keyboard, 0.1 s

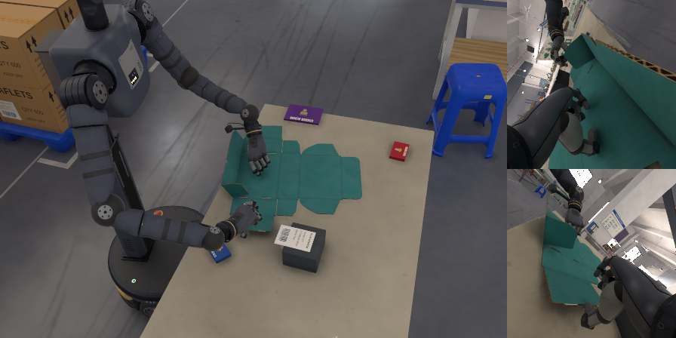R -88 1227 972, 38 86 34, 45 -49 75, 35, tips 13 12 110, 15 80 110, 6 43 74, -10 40 66, -22 39 60. L -50 1263 1244, 37 91 -19, 19 13 97, 25, tips 11 -19 105, 17 -75 108, 6 -43 74, -10 -40 66, -22 -39 60. Base. Camera 1264, -5 71 70, 100 7 0

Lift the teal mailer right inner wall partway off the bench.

R> a1 r8 w3 i3 q3 l1 x3 L> z7
